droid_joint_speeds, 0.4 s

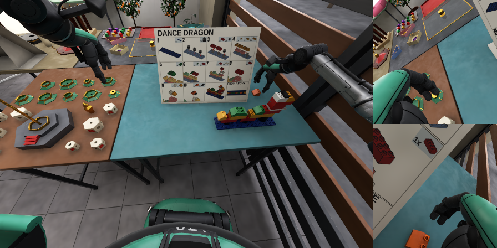R joints 70 46 -51 70 60 -59 7, 685 -330 834, 0 0 -100, 99 14 0, 60, tips 15 9 125, 24 83 126, 6 83 126, -10 41 66, -22 39 59. L joints 106 73 -79 121 66 -86 62, 513 286 1000, 0 1 -100, -96 -27 0, 60, tips 15 -9 125, 23 -84 126, 6 -84 125, -10 -41 66, -22 -39 60. Torso joints 191. Base. Head 3 44. Camera 162 4 1226, 57 4 -82, 5 -100 -1

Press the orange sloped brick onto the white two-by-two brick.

[-0.10, -0.05, -0.01, -0.08, -0.04, 0.14, -0.03, 0.52, 0.000, 0.011, 0.000, 0.000, -0.015, 0.000, 0.000, -0.015, 0.000, 0.000, 0.000, 0.000, 0.000, 0.000, 0.000, 0.00, 0.00, 0.00, 0.00, 0.00, 0.00, 0.00, 0.38, 0.000, 0.000, 0.000, 0.000, 0.000, 0.000, 0.000, 0.000, 0.000, 0.000, 0.000, 0.000, 0.000, 0.000, 0.000, 0.000, 0.000, 0.000, 0.000, 0.00, 0.00]
